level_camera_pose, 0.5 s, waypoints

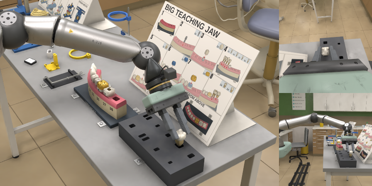R 103 714 867, 39 70 -60, -83 -1 -56, 27. Camera 809, 0 56 83, 100 0 0
R526678467539570440417499444027

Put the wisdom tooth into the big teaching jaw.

R515670480526575439413490451017
